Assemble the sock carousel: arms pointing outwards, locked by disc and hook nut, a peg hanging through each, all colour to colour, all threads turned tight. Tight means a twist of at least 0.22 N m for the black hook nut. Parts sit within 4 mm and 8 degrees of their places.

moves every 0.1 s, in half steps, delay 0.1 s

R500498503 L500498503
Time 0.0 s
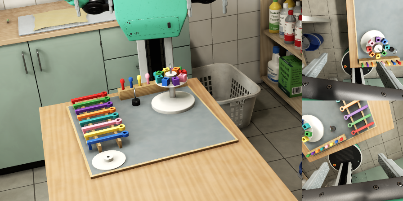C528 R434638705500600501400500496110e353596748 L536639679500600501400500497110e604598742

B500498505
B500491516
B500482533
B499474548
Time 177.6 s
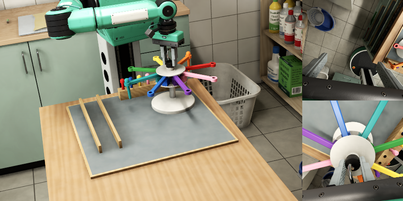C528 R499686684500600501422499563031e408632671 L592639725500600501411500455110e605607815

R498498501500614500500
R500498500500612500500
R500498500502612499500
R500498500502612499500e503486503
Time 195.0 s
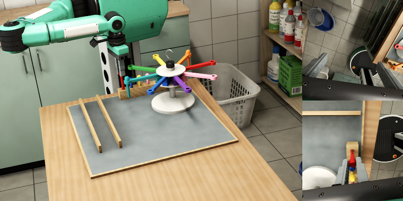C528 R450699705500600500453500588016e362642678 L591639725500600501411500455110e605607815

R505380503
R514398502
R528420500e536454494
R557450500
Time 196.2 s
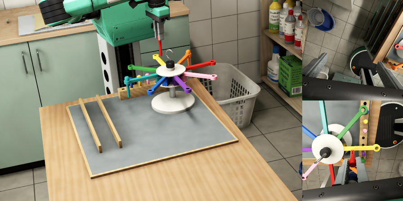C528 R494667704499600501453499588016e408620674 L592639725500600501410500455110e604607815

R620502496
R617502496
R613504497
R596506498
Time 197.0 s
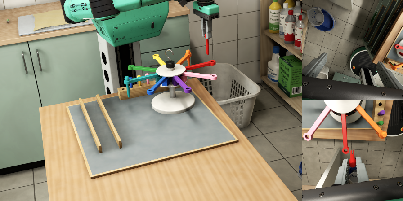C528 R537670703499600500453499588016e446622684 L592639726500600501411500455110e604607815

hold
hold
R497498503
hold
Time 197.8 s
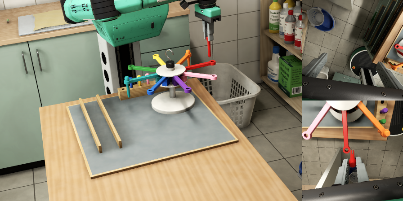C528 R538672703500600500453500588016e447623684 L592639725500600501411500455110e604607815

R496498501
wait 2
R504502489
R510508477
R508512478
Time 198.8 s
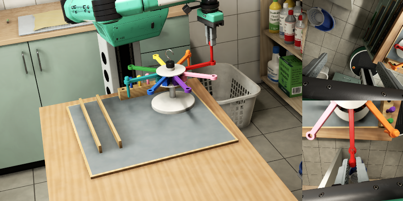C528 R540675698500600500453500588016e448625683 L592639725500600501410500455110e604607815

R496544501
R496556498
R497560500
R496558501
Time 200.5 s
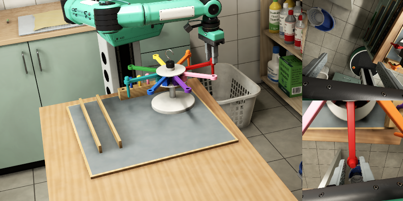C528 R539692698499600501453499588030e448634682 L592639725500600501410500455110e604607815

R487456503
R468454505499498498500
R445466511499496498500
R414482515500494500500
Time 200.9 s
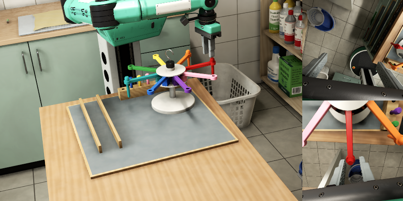C528 R535685699500600500452500588030e445630681 L592639726500600501411500455110e604607815

R391496518501492502500
R381502518500492500500
R378504521500492500500
R379504523500492500500
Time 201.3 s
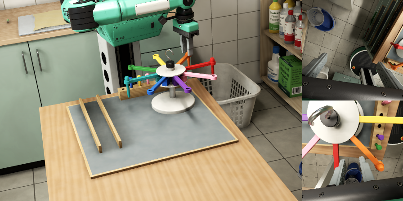C528 R513684702500600500448501585030e428629675 L592639725500600501410500455110e604607815

R379504523501492502500e399500486
R378504521501492502500
R379504523501492502500
R384506522500492500500
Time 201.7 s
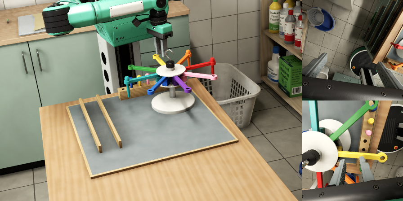C528 R489685707500600500443500582030e406629672 L592639726500600501411500455110e605607815

R394510518500492500500
R417526515
R443544510501496502500
R471564505e476532499
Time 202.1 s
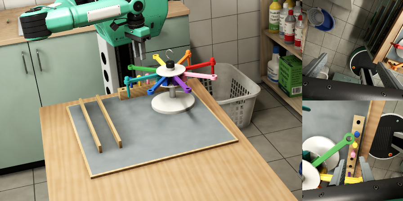C528 R469689711501600500439501579030e386632672 L591638726500600501411500455110e604607815

R488572502
R496560501
R498540501
R498518501
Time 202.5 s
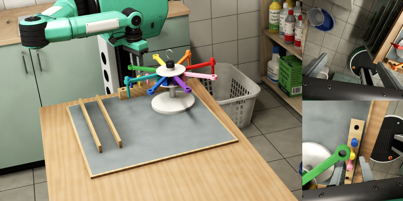C528 R467702711500600500438500579030e383639672 L592639725500600501411500455110e605607815

hold
hold
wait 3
R501500502
hold
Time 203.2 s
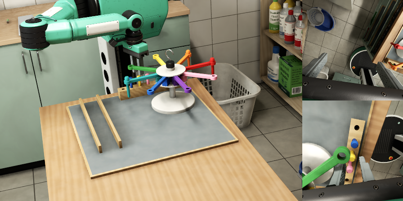C528 R467704711500600500438500579030e383640672 L592639725500600501411500455110e605607815

hold
R498498501
hold
R498500501
R498514501
R497528500
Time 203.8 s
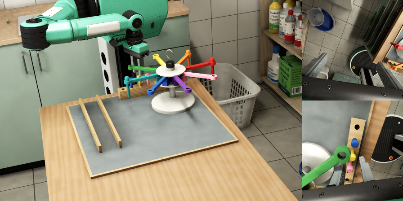C528 R467704711500600500438500579030e383640672 L592639725500600501411500455110e605607815

R497528500
R497520500
hold
R497502503
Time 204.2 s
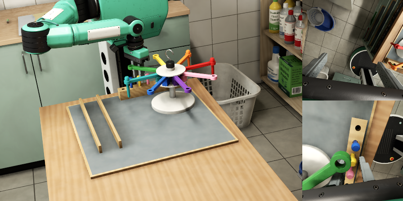C528 R467710711500600500438500579030e384644671 L592639725500600501411500455110e605607815

R498500501500500500496
R498500501
hold
hold
R498498501500500500474
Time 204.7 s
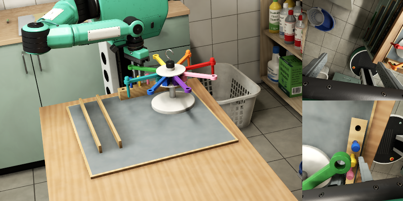C528 R467710711500600500438500579026e384644671 L592639725500600501410500455110e605607815

hold
hold
hold
R497494503
R497474503
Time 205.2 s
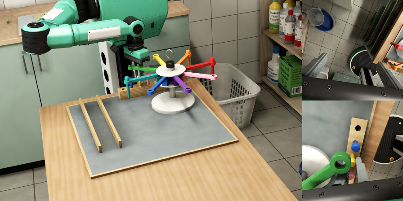C528 R467710710500600500438500579016e384644671 L592639725500600501411500455110e605607815

R498446501e497466503
R498418501e497450505
R500400503e495446507
R499404506e502450509
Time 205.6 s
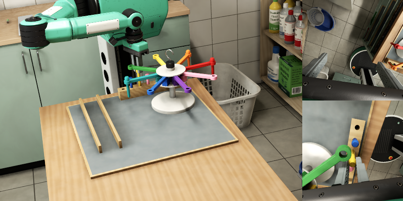C528 R467700710500600500438500579016e383637672 L592639725500600501410500455110e605607815

R503414507
R519434518
R535446531
R549448542
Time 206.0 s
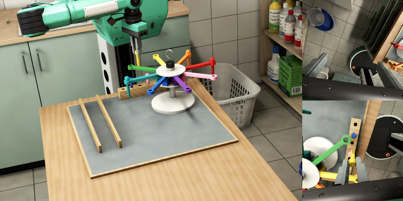C528 R469682712500600500438500579016e385628673 L591639725500600501411500455110e605607815

R556446547
R549454542
R536470532e549472507
R518492519
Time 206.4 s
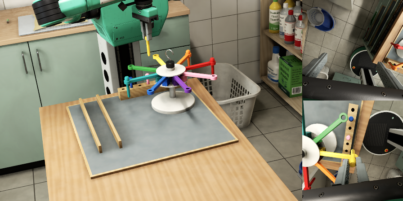C528 R480671721500600500438500579016e400620674 L592639725500600501411500455110e605607815

R508508509
hold
R498504501
hold
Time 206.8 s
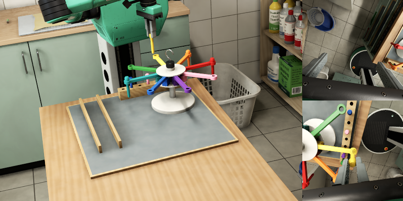C528 R483672723500600500438500579016e405618674 L592639725500600501410500455110e604607815

hold
R505508509499500498500
R510516512
R509520511499500498500
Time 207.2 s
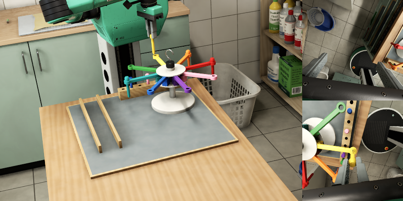C528 R484673724500600500438501579016e405618674 L592639725500600501411500455110e604607815

R503520503
R498530501
R496540501
R496550501
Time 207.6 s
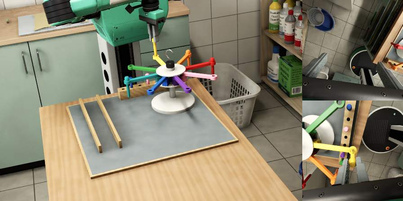C528 R485678725501600499439501579016e408621674 L592639726500600501411500455110e604607815

R497556500
R497558500
R497556500500500500500
R496546501
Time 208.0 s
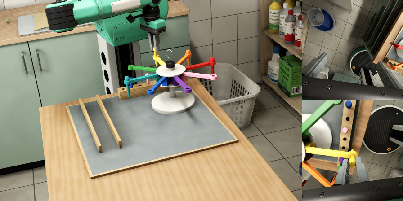C528 R485688725501600499439501579016e409626672 L592639726500600501411500455110e604607815

R496534501
R496522501
hold
hold
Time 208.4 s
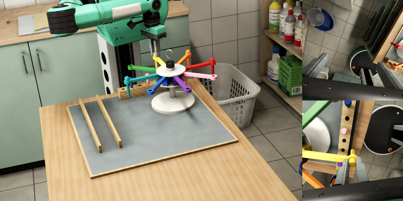C528 R485693725501600499439501579016e409630671 L592639726500600501410500455110e604607815

R496504501
R496500501500500500514e498494501
R496500501
hold
hold
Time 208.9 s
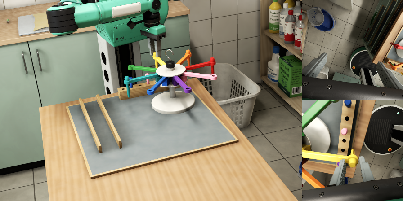C528 R485692725501600499439501579030e409629672 L592639725500600501411500455110e604607815

R496496501
R494476499500498500500
R492454499500494500500
R481452492500478500500
R467464485500462500496
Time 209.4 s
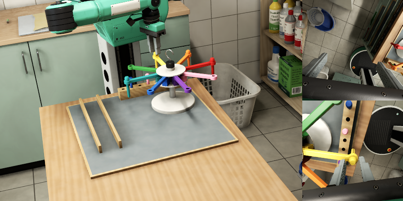C528 R484688724501600499437501578030e408626672 L592639725500600501410500455110e604607815

R452482475498442501500
R440496466498426501496
R433506461500418503500e418532500
R433510461500414503500e413530503
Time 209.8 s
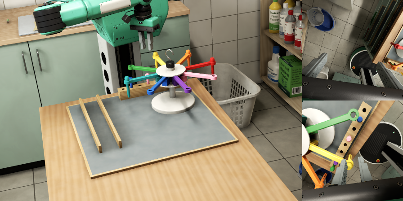C528 R476683720501600499412501547025e396629672 L592639725500600501410500455110e604607815

R436512465498418501500e418528510
R441514468498424501500
R454526475498440501500
R467544481498456501500
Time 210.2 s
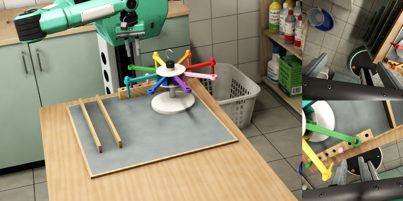C528 R462686712501600500401501490025e378635673 L592639725500600501411500455110e605607815

R480564491498476501500
R490574498500490500500
R498560501500498500500
R501540502
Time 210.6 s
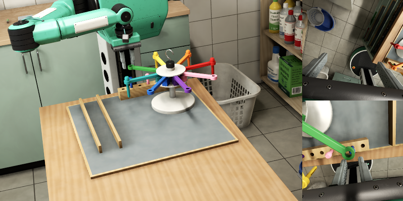C528 R458698709500600500405500469025e372643674 L591639725500600501411500455110e605607815

R500518503
hold
R498498501
hold
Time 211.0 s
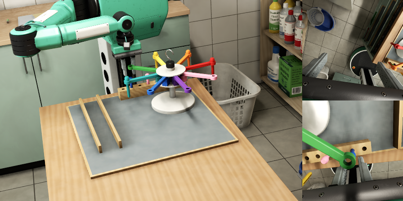C528 R458704709500600500405500469025e372647674 L592639725500600501410500455110e605607815

R498500501
R498514501
R497528500
R497530500e502510499
R498522501500500500496
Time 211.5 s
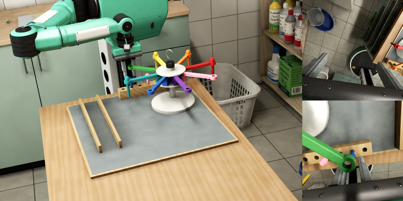C528 R458707709500600500405500469025e372648674 L592639725500600501411500455110e605607815

hold
R498502501500500500476
hold
hold
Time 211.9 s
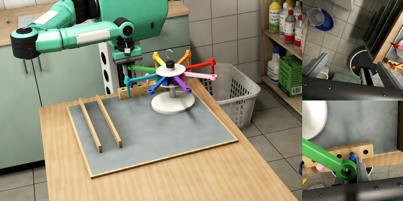C528 R458710709500600500405500469017e372649674 L592639725500600501411500455110e604607815

hold
R498494501
R498474501
R498454504
R498448504
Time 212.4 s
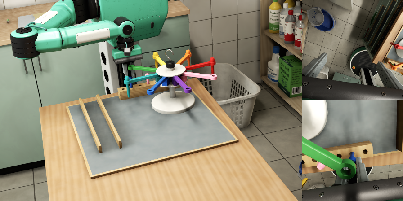C528 R458708709500600500405500469016e372648674 L592639725500600501411500455110e604607815

R498454504
R496456511
R494450518
R494426515
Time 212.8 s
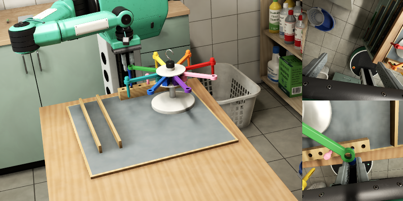C528 R458698710500600500405500469016e372643674 L592639725500600501411500455110e605607815

R496402508e502444506
R498394501e501442507
R501400494e503452507
R507426474e501472504
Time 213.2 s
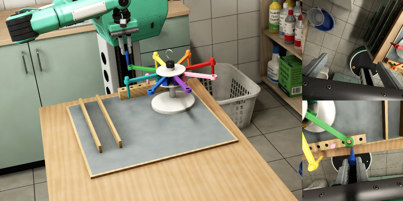C528 R457680711500600499405500469016e372633675 L591639725500600501410500455110e605607815

R513454449e500486503
R520480417e502504499
R527492393e506514495
R530500384e515514493
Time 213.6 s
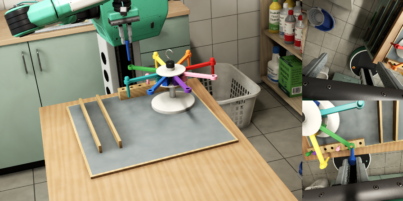C528 R460668701500600500405500469016e373629676 L592639725500600501411500455110e604607815

R532500380
R532500380
R532500380
R530500381
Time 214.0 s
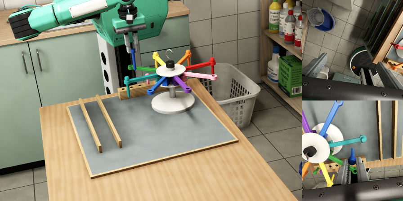C528 R467668676500600501405500469016e376632674 L592639725500600501410500455110e604607815

R529500387e548498490
R525502400
R520504422
R512514454
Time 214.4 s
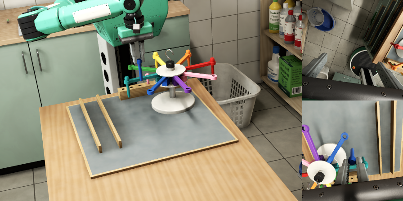C528 R474668652500600501405500469016e385632672 L592639725500600501410500455110e605607815

R504520479
R501516494
hold
hold
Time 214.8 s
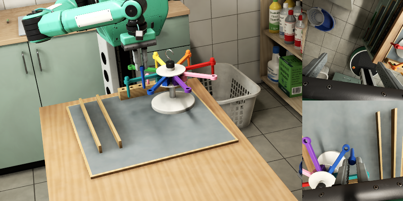C528 R475672646500600500405500469016e388633672 L592639725500600501410500455110e605607815

hold
hold
R512502506
R525508508
R525512508
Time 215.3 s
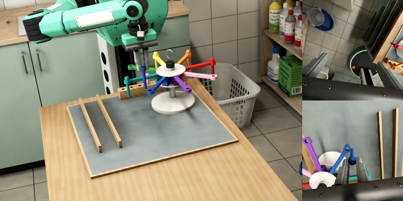C528 R477672646500600500405500469016e389634672 L591639725500600501411500455110e605607815

R515514506
R504518505
R500522503
R496530501
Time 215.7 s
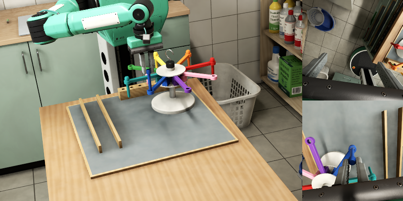C528 R480676647500600500405500469016e392635671 L592639725500600501411500455110e605607815

R497542500
R497552500
R497556500
R497554500
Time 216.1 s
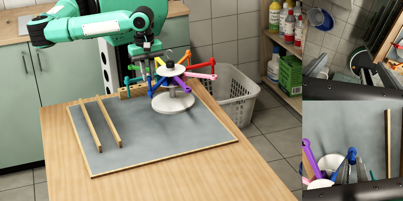C528 R480684647500600500405500469016e391638671 L592639726500600501411500455110e605607815

R497552500
R497542500
R496530501
R496518501
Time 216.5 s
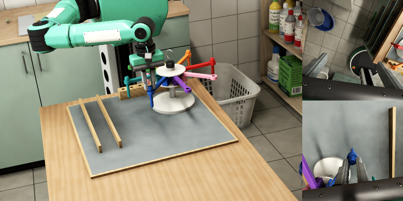C528 R481692647500600500405500469016e391643670 L592639726500600501411500455110e605607815

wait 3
R496506501
R496502501501500502514
hold
R497502500500500500500
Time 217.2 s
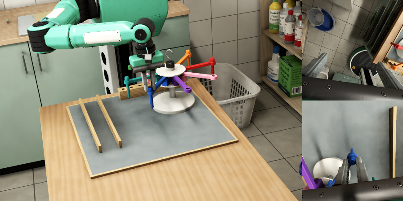C528 R480692647500600500405500469022e390643670 L592639725500600501411500455110e605607815

hold
R500498503
R499476506
R497454513500502500500e506476501
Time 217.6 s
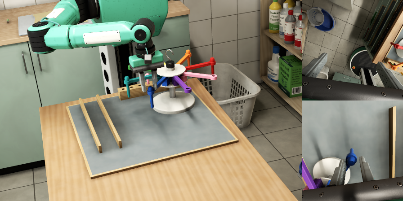C528 R480692647500600500405500469030e390643670 L591639725500600501410500455110e605607815

R495450532500504500500e497472503
R492464560500508500500
R490484590500514500500
R489496611500518500500
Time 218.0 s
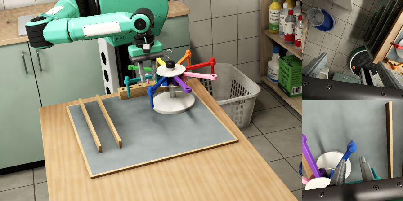C528 R480684653500600500404500472030e389639671 L592639725500600501411500455110e605607815

R489504624500518500500
R490504628502518499500
R489504630502520499500e503494500
R489504627503520500500e513486500
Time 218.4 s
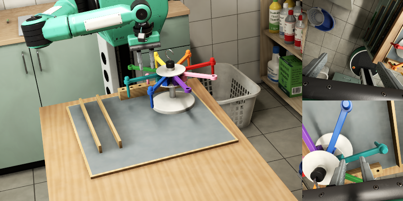C528 R478684678500600499401500485030e386638671 L592639725500600501411500455110e605607815

R489506624503518500500
R490512618503518500500
R492522596501514502500
R494540569500510500500
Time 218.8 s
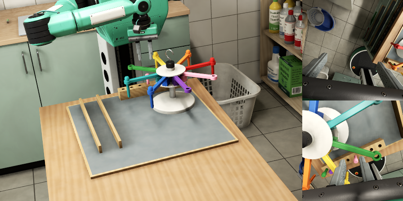C528 R476686704500600500400500499030e389636671 L592639725500600501411500455110e604607815

R497562538502506499500
R495576517
R495564504
R497542500
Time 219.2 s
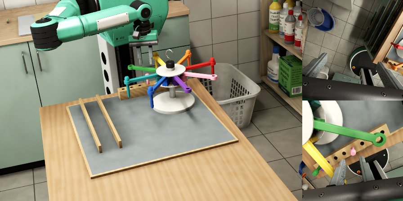C528 R475698713500600500400500504030e393642670 L592639725500600501410500455110e604607815

R498520501
hold
hold
hold
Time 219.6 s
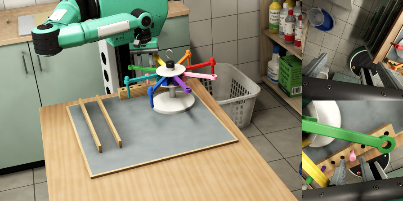C528 R475704713500600500400500504030e393646670 L592639725500600501411500455110e604607815

R498516501e503502500
R497530500
R497530500
R498520501500500500496
